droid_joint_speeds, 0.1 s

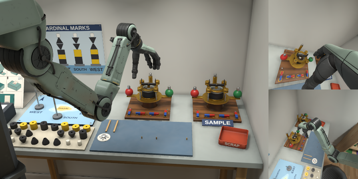R joints -8 35 105 -5 -103 5, 710 92 273, 0 0 -100, 100 0 0, 115, tips 19 -13 148, 27 125 149, 5 126 150, -16 126 145. Torso joints 666. Base. Camera -339 -781 878, 66 59 -46, 64 -76 -6

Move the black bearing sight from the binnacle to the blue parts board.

[0.00, -0.01, 0.03, 0.00, -0.02, 0.00, 0.00, 0.000, 0.000, 0.000, 0.000, 0.000, 0.000, 0.000, 0.000, 0.000, 0.000, 0.000, 0.000, 0.000, 0.157, 0.000, 0.00]
